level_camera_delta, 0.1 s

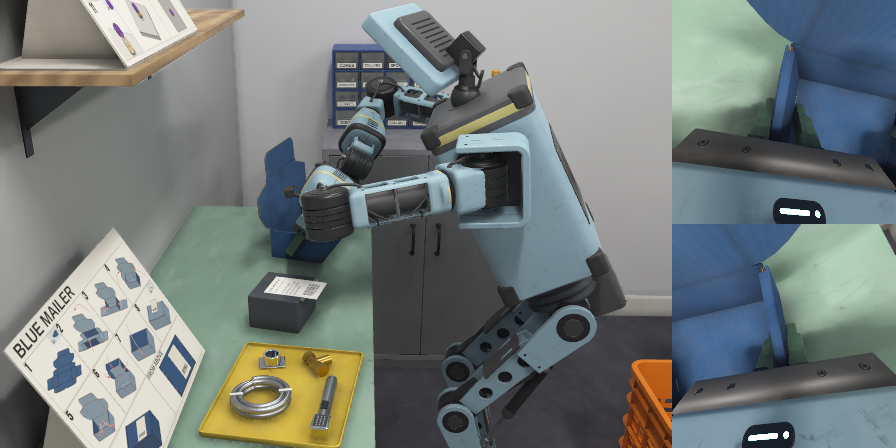R -45 731 1833, -47 87 17, 31 -1 95, 12. L -109 722 1641, -49 85 18, 33 -1 94, 28. Base. Camera 751, 0 37 93, 100 0 0

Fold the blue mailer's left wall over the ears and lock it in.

R498510503501500502499 L497501497499499500490 B500500500
